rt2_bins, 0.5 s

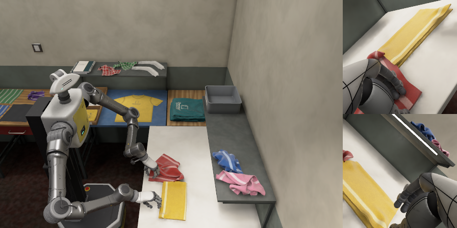R 593 -386 112, 35 -3 -94, 92 19 33, 30, tips 15 28 135, 25 74 135, 6 74 136, -11 74 131. L 549 -89 20, -6 2 -100, -94 34 6, 26, tips 15 -29 134, 25 -71 135, 7 -72 135, -11 -72 131. Base. Camera 699 -1301 1485, 0 80 -61, 100 1 0

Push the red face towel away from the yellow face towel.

0 128 128 128 128 128 128 181 128 128 128 128 128 128 128 128 128 128 128 128 100 158 128 128 128 128 190 128 128 128 128 128 128 128 128 128 128 128 128 128 128 128
